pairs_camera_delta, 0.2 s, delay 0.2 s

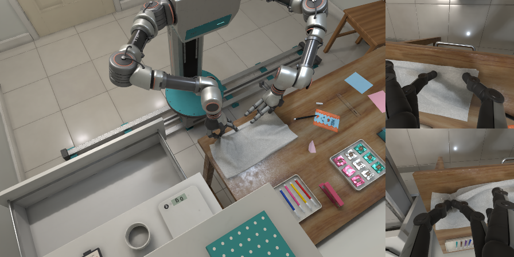R 111 30 1186, 18 58 79, 86 -49 17, 0, tips 0 -5 145, 23 86 141, 0 9 148, -23 83 143. L 345 -74 1285, -14 60 78, 86 -32 40, 50, tips 0 35 145, 23 -103 129, 0 -33 147, -23 -102 129. Base. Camera 1857, 1 -49 -87

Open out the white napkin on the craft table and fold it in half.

R: position x=+1 y=+0 z=-2 rotation rx=-0.7 ry=+0.2 rz=-0.1 thumb thumb_x=+0 thumb_y=+36 thumb_z=-27 index index_x=+0 index_y=-4 index_z=+2 middle middle_x=+0 middle_y=-52 middle_z=-47 ring ring_x=+0 ring_y=-5 ring_z=+2 | L: position x=+0 y=+1 z=+1 rotation rx=-0.1 ry=-0.1 rz=+0.1 grip=+1 thumb thumb_x=+0 thumb_y=+1 thumb_z=+1 index index_x=+0 index_y=+0 index_z=+0 middle middle_x=+0 middle_y=+0 middle_z=+0 ring ring_x=+0 ring_y=+0 ring_z=+0 | base forward=+0 left=+0 turn_left=+0.0
